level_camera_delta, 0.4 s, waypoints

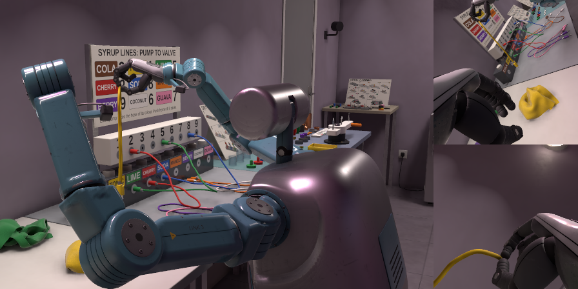R -281 97 1424, -79 62 1, -61 -78 -13, 0, tips 18 38 107, 20 52 108, 6 45 63. L -261 218 921, 0 98 19, 15 19 -97, 24, tips 15 -27 124, 24 -66 125, 6 -66 125. Base. Camera 520, 0 18 98, 100 0 0

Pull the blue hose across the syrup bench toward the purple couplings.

R516602502503499473501t500509494i500491495m500500500 L500500500500500500501t500500500i500499500m500499500 B500500500
